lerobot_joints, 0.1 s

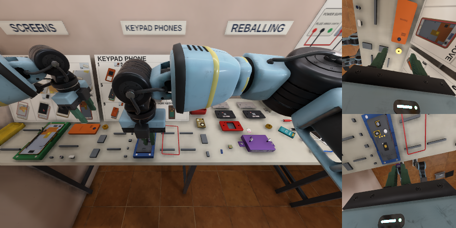R joints 132 3 -92 95 -78 88 -88, 416 70 954, 0 0 -100, 0 -100 0, 11. L joints 127 55 -89 93 -86 96 -51, 546 338 951, 1 -1 -100, 100 0 1, 61. Torso joints 368. Base. Head 0 44. Camera 210 1 1274, 72 0 -70, 0 -100 0
{"right_j1.pos": 132.0, "right_j2.pos": 2.8, "right_j3.pos": -91.8, "right_j4.pos": 95.3, "right_j5.pos": -78.0, "right_j6.pos": 87.7, "right_j7.pos": -87.9, "right_grip.pos": 10, "left_j1.pos": 126.6, "left_j2.pos": 54.5, "left_j3.pos": -89.2, "left_j4.pos": 92.9, "left_j5.pos": -85.7, "left_j6.pos": 95.5, "left_j7.pos": -51.2, "left_grip.pos": 56, "t1.pos": 368.4, "forward.pos": 0.0, "left.pos": 0.0, "turn_left.pos": 0.0, "pan.pos": -0.1, "tilt.pos": 44.0}

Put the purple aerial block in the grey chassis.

{"right_j1.pos": 131.9, "right_j2.pos": 3.0, "right_j3.pos": -91.8, "right_j4.pos": 95.5, "right_j5.pos": -78.0, "right_j6.pos": 87.7, "right_j7.pos": -87.9, "right_grip.pos": 7, "left_j1.pos": 126.6, "left_j2.pos": 54.3, "left_j3.pos": -89.2, "left_j4.pos": 92.8, "left_j5.pos": -85.7, "left_j6.pos": 95.6, "left_j7.pos": -51.1, "left_grip.pos": 56, "t1.pos": 368.4, "forward.pos": 0.0, "left.pos": 20.0, "turn_left.pos": 0.0, "pan.pos": -0.2, "tilt.pos": 44.0}
